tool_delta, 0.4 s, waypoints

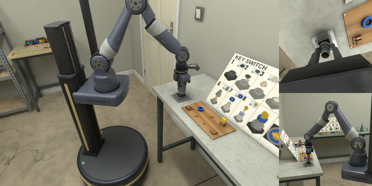R 216 564 870, 6 100 1, 28 0 -96, 40. Base. Camera 1417, -3 55 84, 100 6 0

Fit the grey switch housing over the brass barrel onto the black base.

R499499506502494430493 B500500500
